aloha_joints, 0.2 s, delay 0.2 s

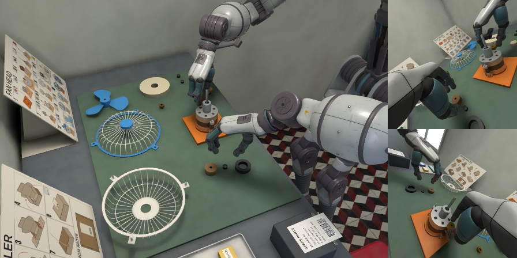R joints 21 44 -24 123 45 -63 7, 551 -172 111, 5 10 -99, 82 56 10, 10, tips 21 38 153, 23 82 154, 9 54 92. L joints 77 54 -98 121 18 -42 64, 582 84 103, 17 -12 -98, -82 53 -21, 44, tips 21 -26 153, 34 -90 154, 9 -90 154. Torso joints 549. Base. Camera 943 701 844, -28 -68 -68, -92 40 -2
[1.337, 0.949, -1.705, 2.118, 0.309, -0.732, 1.119, 0.37, 0.021, -0.026, 0.153, 0.034, -0.090, 0.154, 0.009, -0.090, 0.154, 0.363, 0.776, -0.413, 2.147, 0.783, -1.104, 0.127, 0.08, 0.021, 0.038, 0.153, 0.023, 0.082, 0.154, 0.009, 0.054, 0.092, 0.549, 0.000, 0.000, 0.000]

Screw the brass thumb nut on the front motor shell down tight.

[1.335, 0.948, -1.706, 2.114, 0.309, -0.729, 1.119, 0.37, 0.021, -0.026, 0.153, 0.034, -0.090, 0.154, 0.009, -0.090, 0.154, 0.284, 0.521, -0.355, 2.238, 0.211, -1.464, 0.732, 0.00, 0.024, 0.061, 0.146, 0.026, 0.057, 0.148, 0.009, 0.054, 0.086, 0.550, 0.000, 0.000, 0.000]
